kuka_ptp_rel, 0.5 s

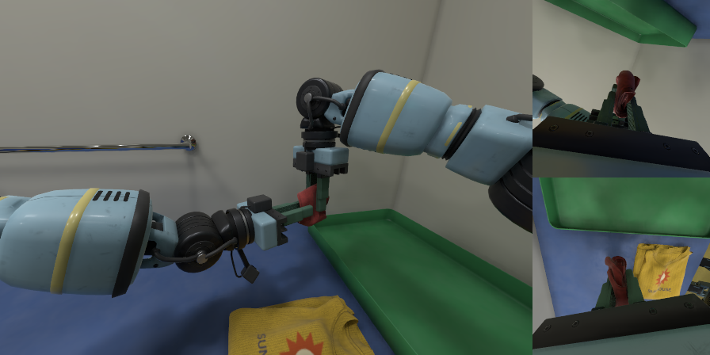R joints 156 19 -99 57 -66 108 109, 622 -173 193, -7 -2 -100, -94 -35 7, 18. L joints 154 16 -119 96 -68 -23 -172, 606 -135 190, 35 -94 1, 93 35 -11, 22. Torso joints 213. Base. Head -8 18. Camera 266 -13 373, 94 -13 -31, -14 -99 0

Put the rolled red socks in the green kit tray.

R: PTP_REL {A1 -0.08, A2 0.01, A3 -0.03, A4 0.03, A5 -0.02, A6 -0.07, A7 0.00}
R: GRIP(12.0)
L: PTP_REL {A1 1.11, A2 3.13, A3 -1.16, A4 3.77, A5 -0.11, A6 -0.92, A7 -0.68}
L: GRIP(32.2)
